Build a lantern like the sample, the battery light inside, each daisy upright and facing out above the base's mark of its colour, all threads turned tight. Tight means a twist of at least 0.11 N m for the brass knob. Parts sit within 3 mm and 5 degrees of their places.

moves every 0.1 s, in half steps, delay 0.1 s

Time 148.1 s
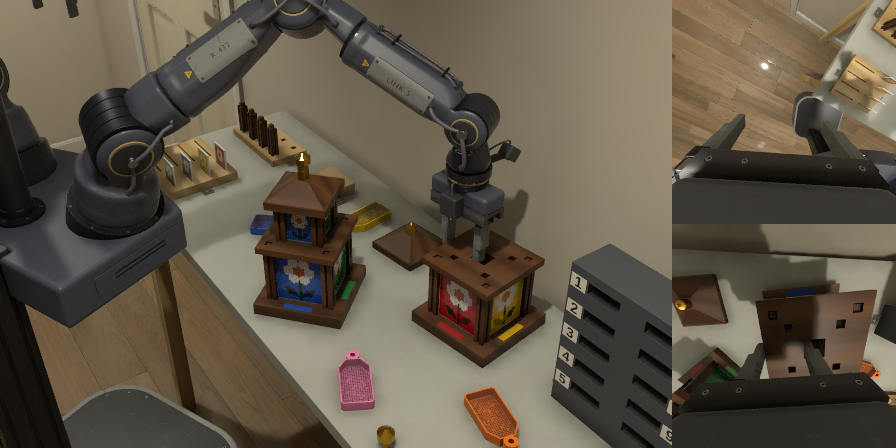C534 R542691512500600500565500424053e480596542 L339641678500600500582500443110e309561609

hold
hold
hold
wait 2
R498476499
R495456504
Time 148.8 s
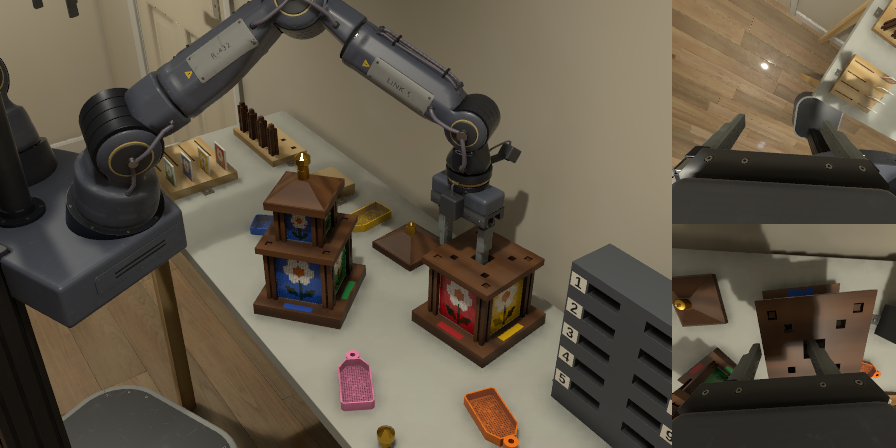C534 R542691512500600500565500424066e480595542 L339641678500600500582500443110e309561609

R481442528
R460446556500502500470e455450535
R441466587e442448551
R429490605500502500500e436454557
R423504618500504500500e434458558
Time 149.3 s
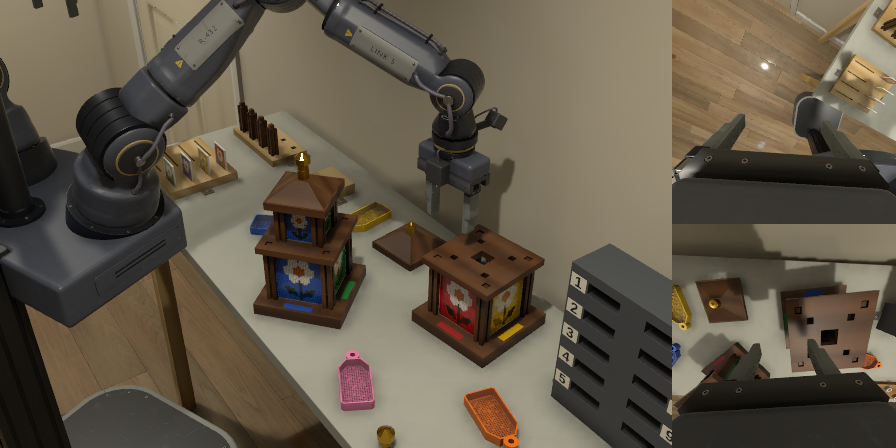C534 R536680522500600500564500423066e471586548 L339641678500600500582500443110e309561609

R421504617e433466555
R422504615500504500500e434472554
R423504613e435480552
R422504615502504501500e432486553
R424504616
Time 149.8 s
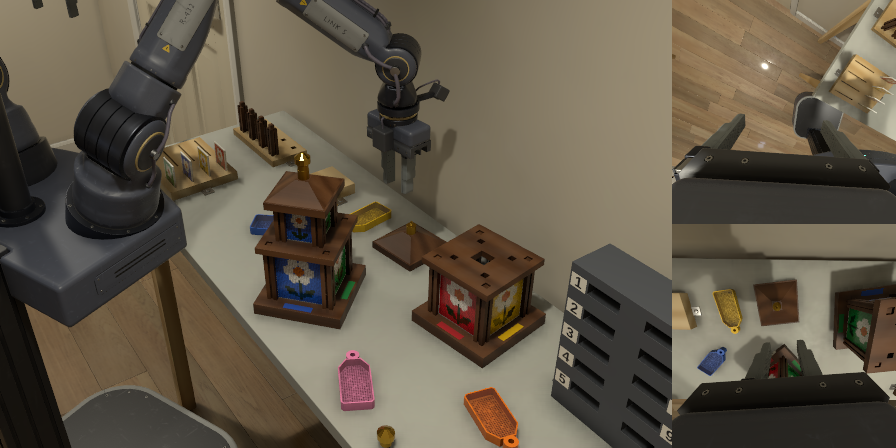C534 R516682552501600500562499421036e453577562 L339641678500600500582500443110e309561609

R424504616500504500500
R424504616
R421504617500504500500e432506553
R425504614e433512551
R423504618502502501500e431518550
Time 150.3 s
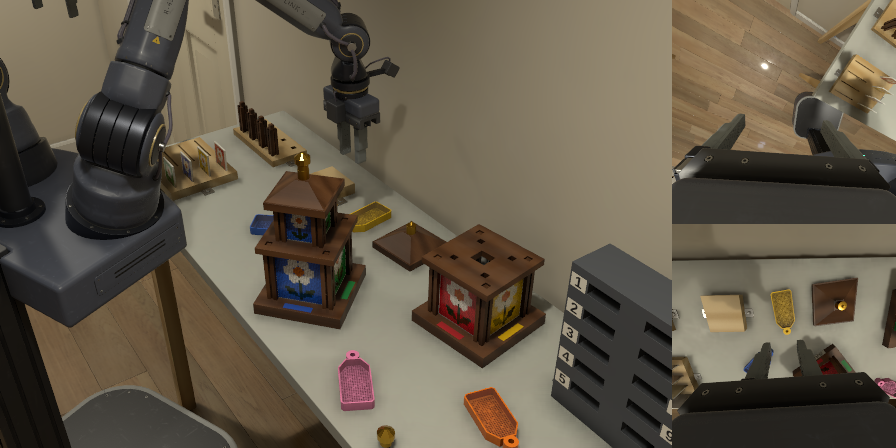C534 R497683582501600500559499419036e436576574 L339641678500600500582500443110e309561609

R425506614502504501500
R425504614
R426504612500504500500
R425504614e441534539
R425504614502504501500e446540539
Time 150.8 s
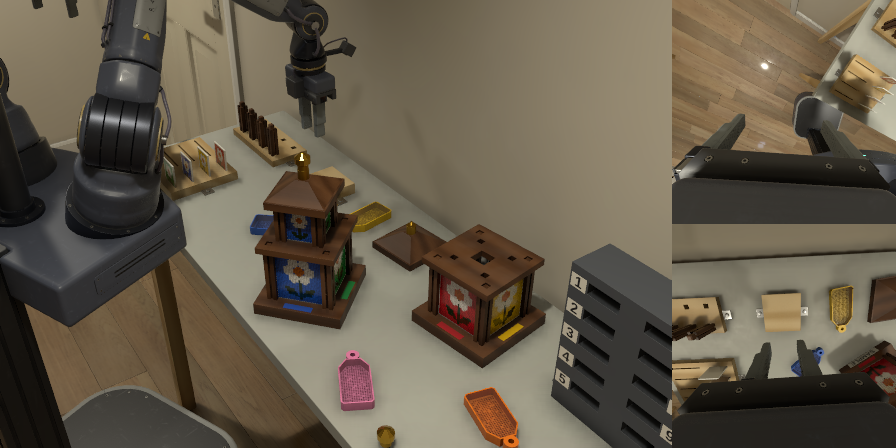C534 R476684616501600500556499417036e415583588 L339641678500600500582500443110e309561609

R425504614e452544536
R427506611502502501500e459546535
R433514598500502500500
R446524582
R467536550502502501500
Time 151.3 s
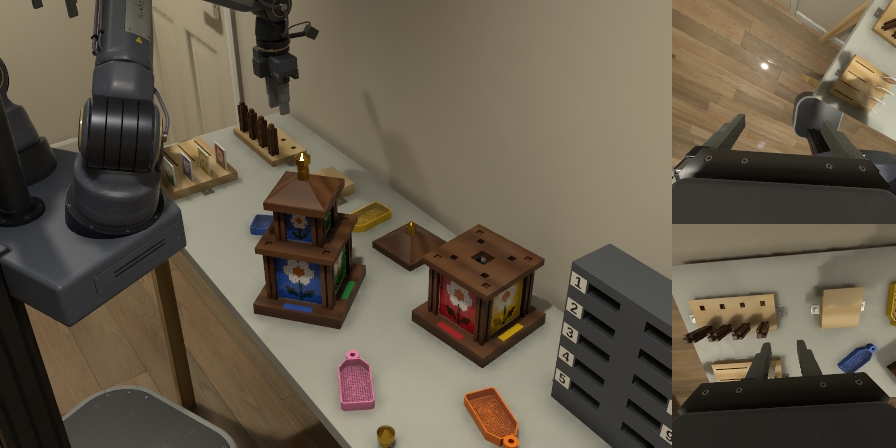C534 R459686641501600499554499416036e406592595 L338641678500600500582500443110e309561609

R488540519
R499536502
R501528498
hold
R500504496
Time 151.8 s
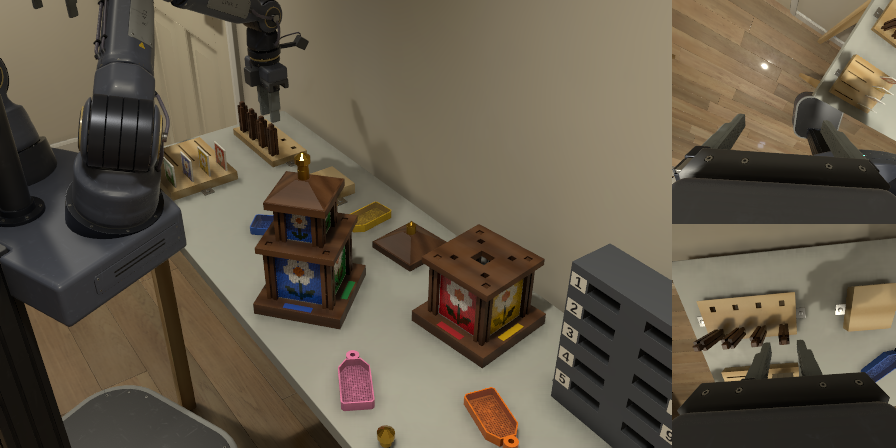C534 R454695649500600500554500416036e406599599 L338641678500600500582500443110e309561609

hold
hold
R501498498
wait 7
R502500496
R503500495
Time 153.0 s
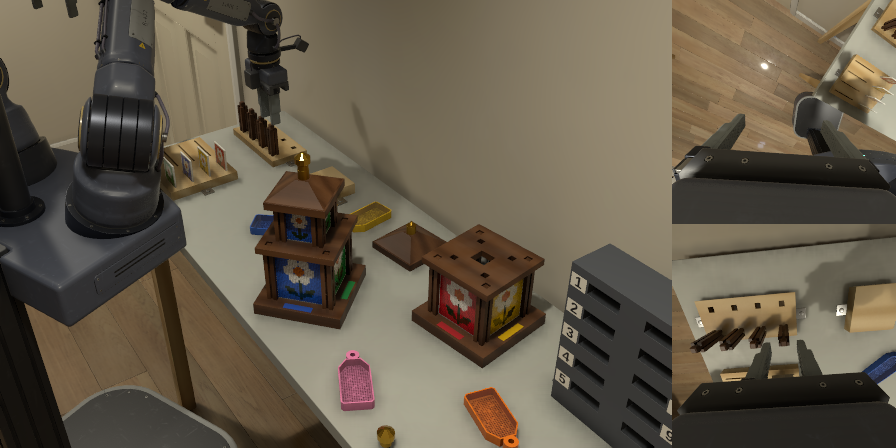C534 R454696649500600500554500416036e406600599 L338641678500600500582500443110e309561609

hold
hold
R501498498
R501500498
R501510498
R498522499
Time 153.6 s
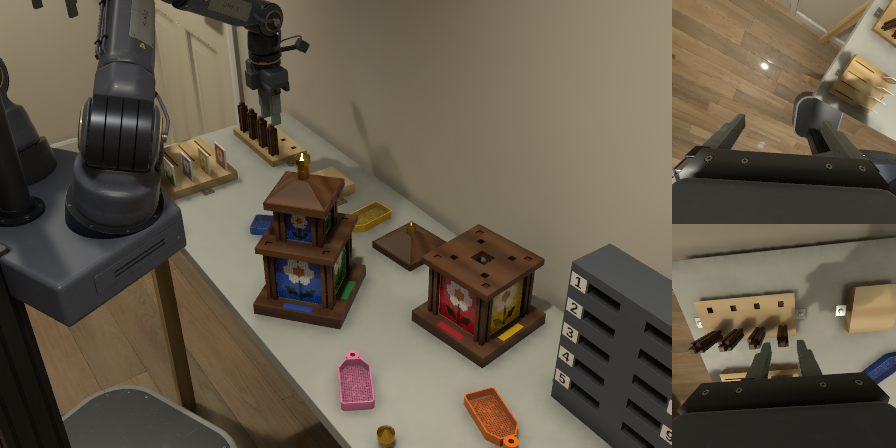C534 R455696648500600500554500416036e406599599 L338641678500600500582500443110e309561609

R498532499
R500536500e501526512
R502534496e501526512
R502526496
R500514496
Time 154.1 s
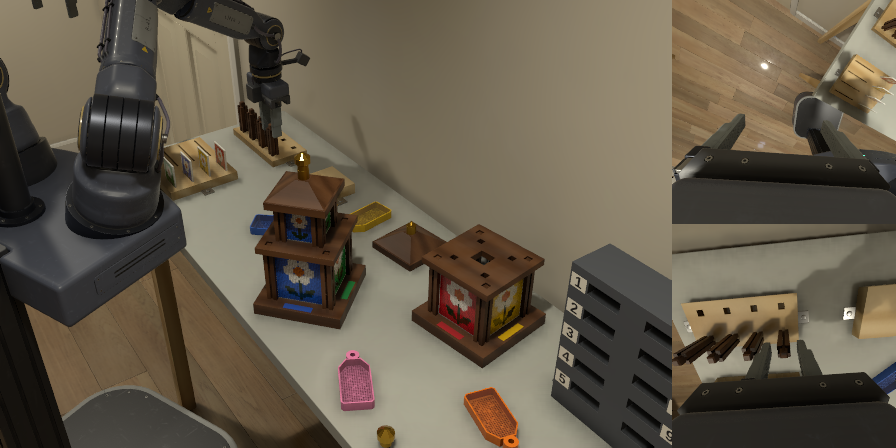C534 R455705649500600500554500416036e407604602 L338641678500600500582500443110e309561609

hold
hold
R501498498500502500472
hold
hold
hold
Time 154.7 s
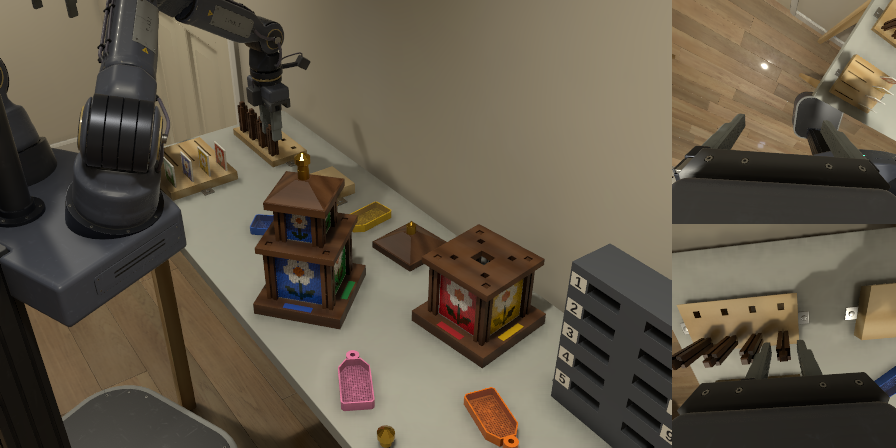C534 R455706649500600500553500415036e407605602 L338641678500600500582500443110e309561609

hold
hold
hold
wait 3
R499478497
R503456490
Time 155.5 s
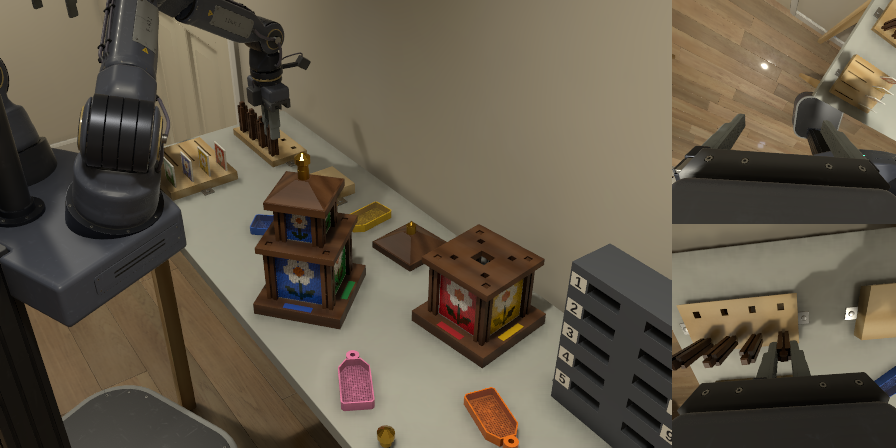C534 R455706649500600500553500415017e407605602 L338641678500600500582500443110e309561609

R520440465500498500500
R538442436
R555452407500498500500e524442467
R567464388500496500500e532444465
R571472381e542450463
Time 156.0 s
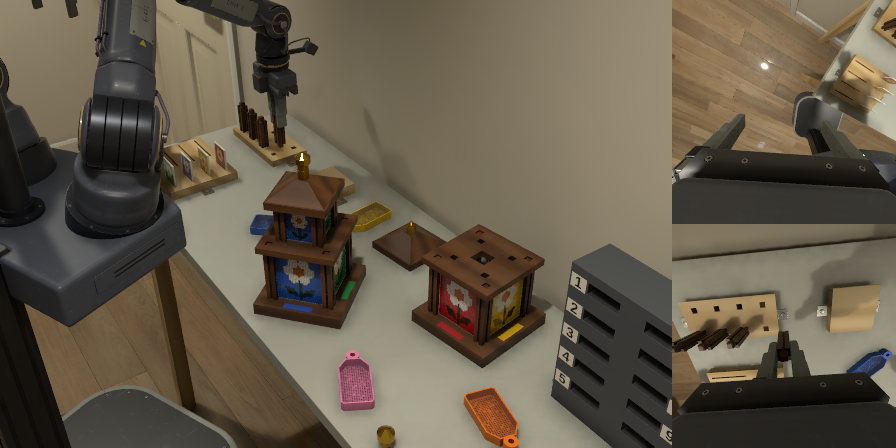C534 R461694637500600500554500416017e409593596 L338641678500600500582500443110e309561609

R571472381500498500500e547454461
R571474381500498500500e551458459
R572472379500496500500e554460456
R573472378
R574472379498498499500
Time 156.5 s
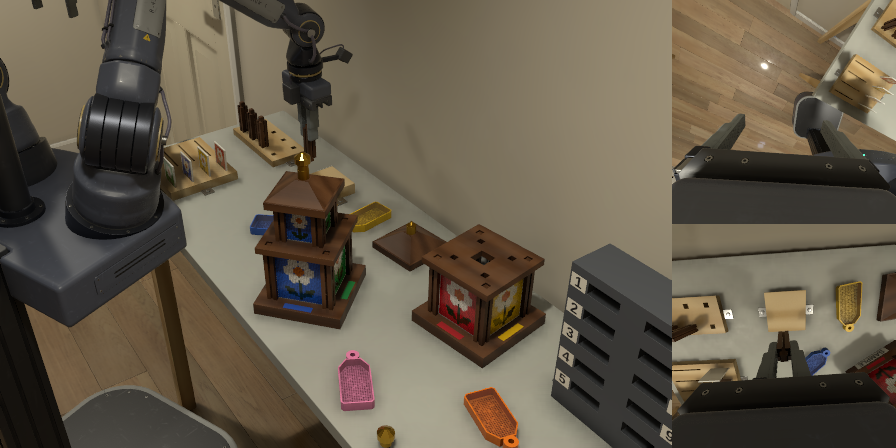C534 R479687608500600501556501417017e421581585 L338641678500600500582500443110e309561609

R572472379498496499500
R571472381e556478453
R571472381500498500500e556484453
R571474381500498500500e557488451
R571472381500496500500e557492446
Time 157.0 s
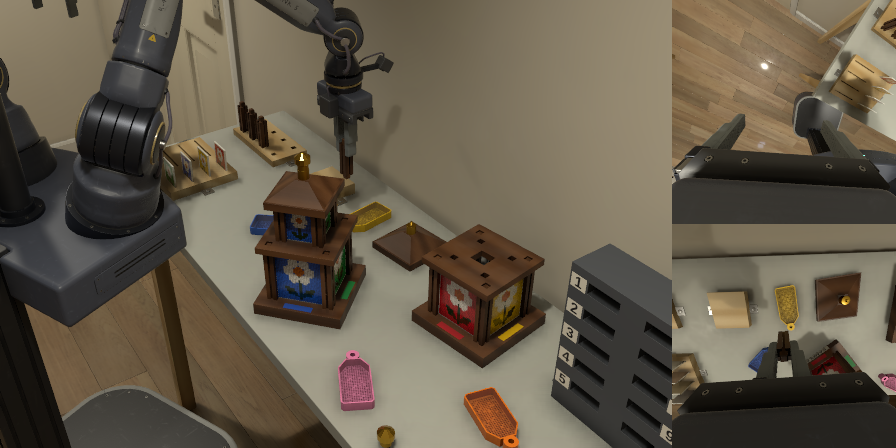C534 R498680577500600501558500419017e436574572 L339641678500600500582500443110e309561609

R571472381e556496448
R571472381498498499500e558502449
R571472381498496499500e558506449
R570472383e557512451
R569472380500498500500e559520452
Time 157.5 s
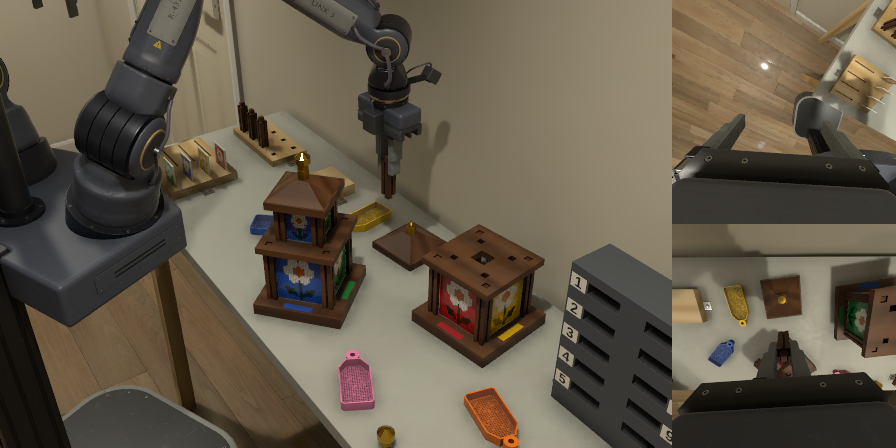C534 R518672544500600500561500421017e454573555 L339641678500600500582500443110e309561609

R571472381500498500500e562526451
R571472381500496500500e563532449
R571472381e564538446
R569474380501498498500e566546442
R567474384501498498500
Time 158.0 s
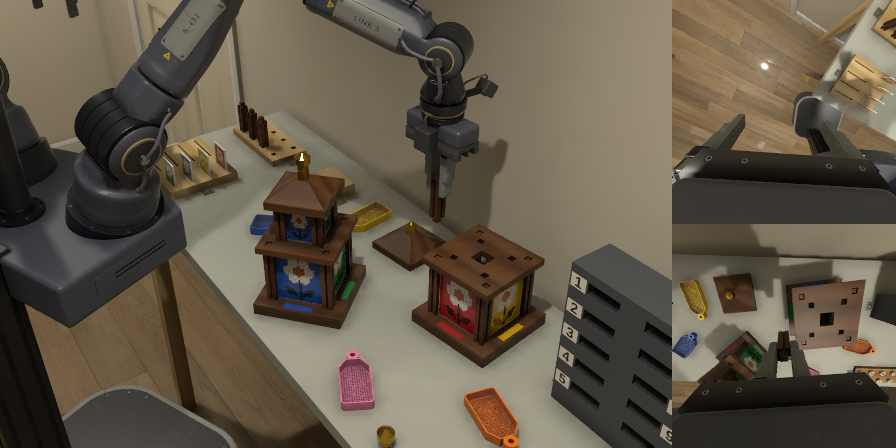C534 R534666517499600500563501422017e467580544 L339641678500600500582500443110e309561609

R562480395499496497500
R548504417
R529530449
R512538477
R502532492
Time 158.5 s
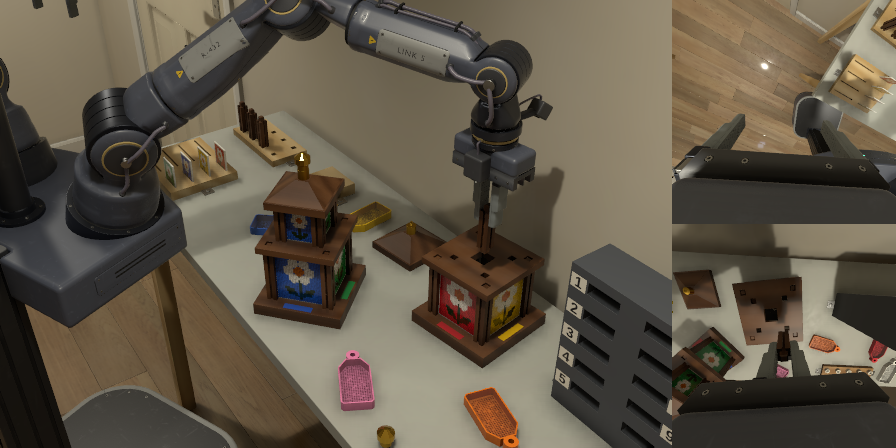C534 R549667493500600500565500424017e481594529 L339641678500600500582500443110e309561609

R496526498
R497522501
R497514501
hold
hold
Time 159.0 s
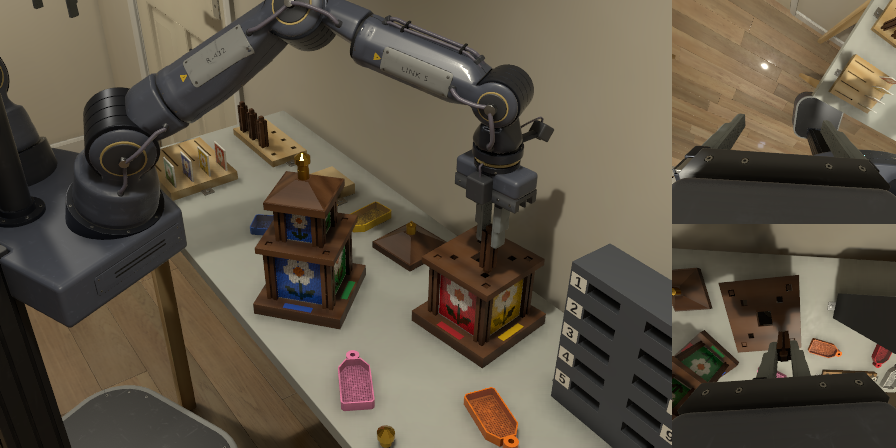C534 R549673493500600500565500424017e482596530 L339641678500600500582500443110e309561609

hold
hold
hold
R497496501
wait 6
R496500500
R494502499
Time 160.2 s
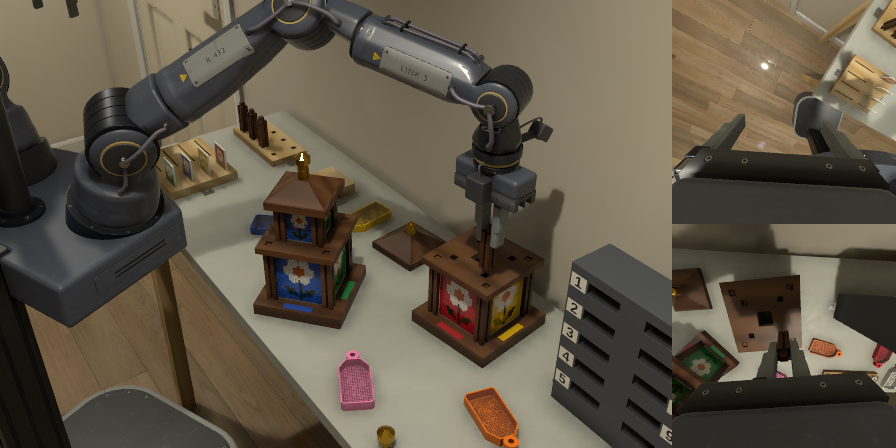C534 R549672493500600500565500424017e482595530 L339641678500600500582500443110e309561609

R494502499
R496504498
R498506499
R498508499
R498508499
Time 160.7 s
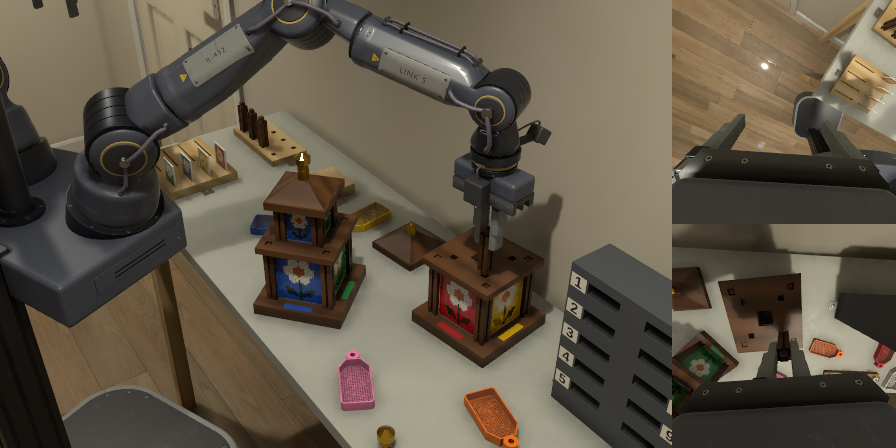C534 R548674493500600500565500424017e482595530 L339641678500600500582500443110e309561609

R496508500
R496508500
R498506499
R498504499
hold
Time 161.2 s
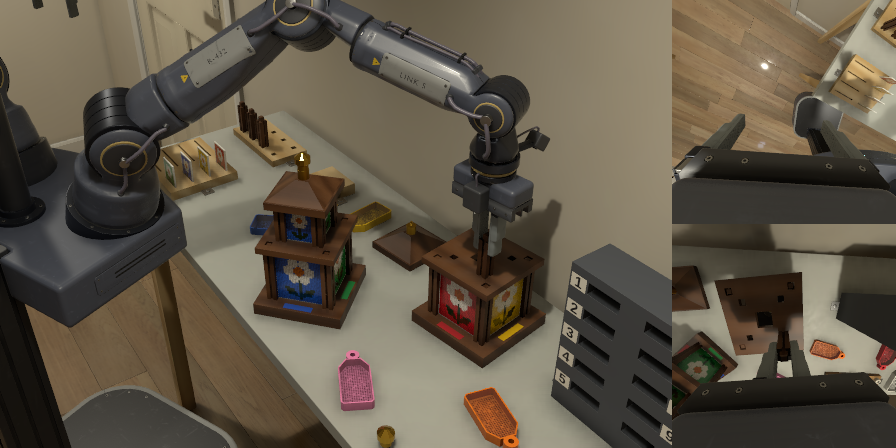C534 R548676493500600500565500424017e482596530 L339641678500600500582500443110e309561609

hold
R498500499500500500515
hold
hold
hold
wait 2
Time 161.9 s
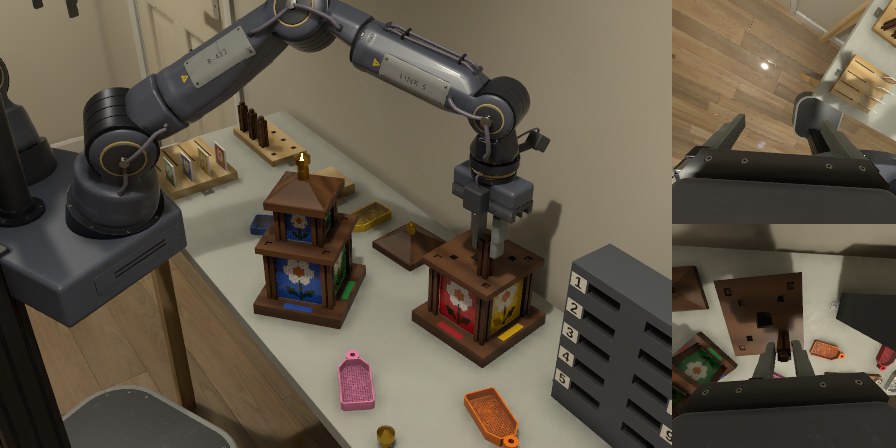C534 R548677493500600500565500424032e482596530 L339641678500600500582500443110e309561609

hold
hold
R497476501e498496504
R496450503e491486504
R487426516e478466511
R474418536500500500504
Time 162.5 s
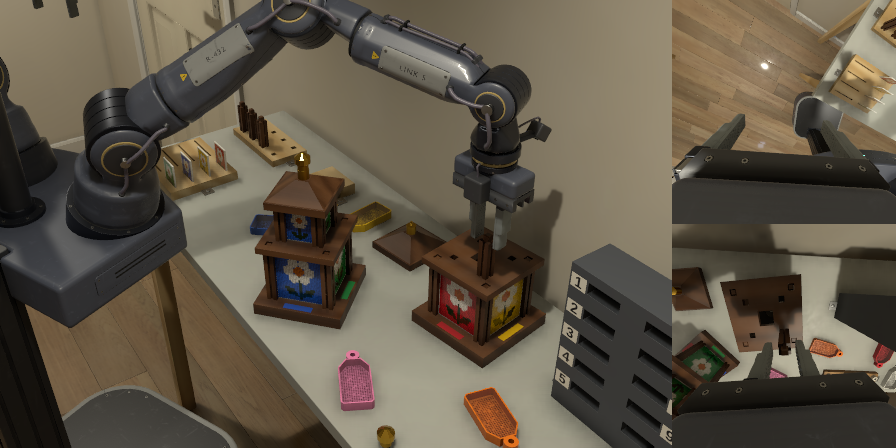C534 R547669494500600500565500424032e480593531 L339641678500600500582500443110e309561609

R452450574
R435490604500502500500
R423514622502504501500e428440569
R423516622
R423518622499504502500
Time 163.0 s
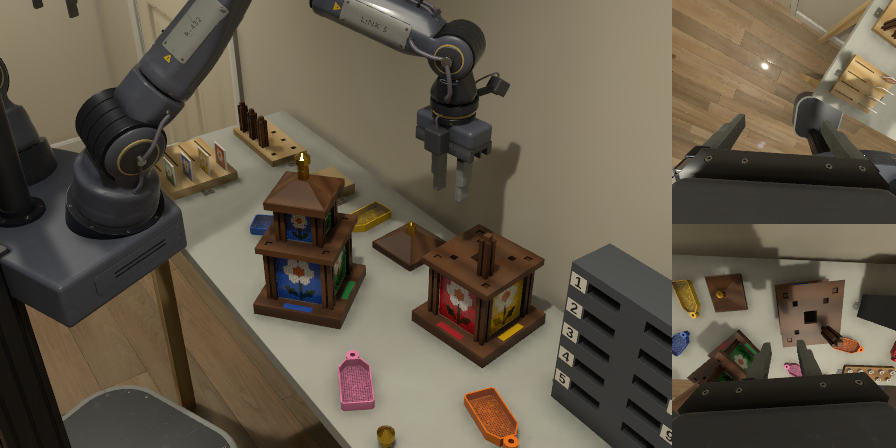C534 R534664516501600501563500423036e467580542 L339641678500600500582500443110e309561609

R423518622
R424518620500502500500e433474551
R424516620502502501500e435482552
R425518623502504501500e437488553
R425518623e437492553
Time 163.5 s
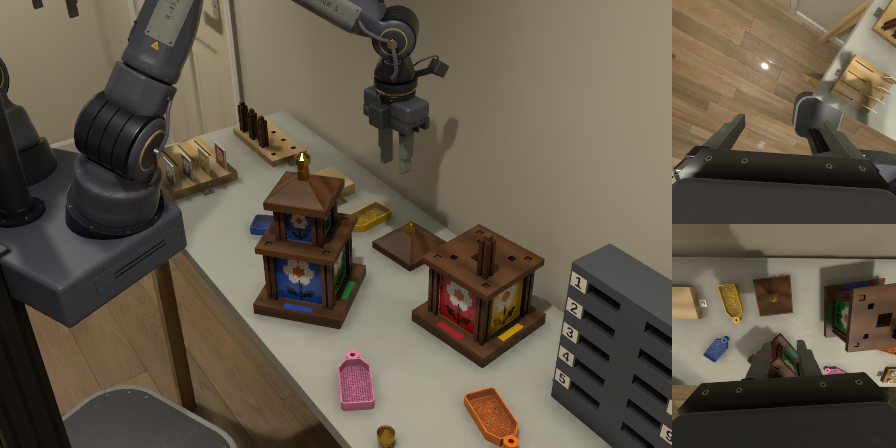C534 R513670551500600500561500421036e446570558 L339641678500600500582500443110e309561609

R424518620500502500500
R422518624500502500500
R424518620502504501500
R423518622e440516554
R426518621502502501500e438522558
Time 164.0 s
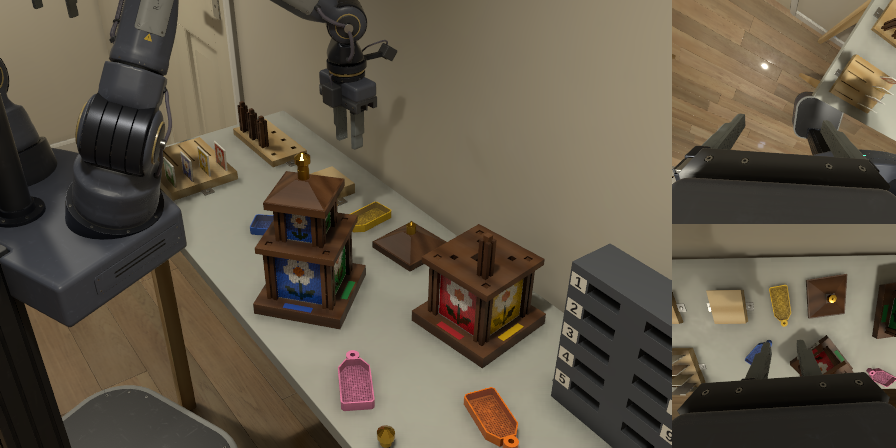C534 R496674579500600500559500419036e433570568 L339641678500600500582500443110e309561609

R427516620500502500500
R427516620500504500500
R423518622
R425518623502502501500e447540549
R427518620502502501500e450546548
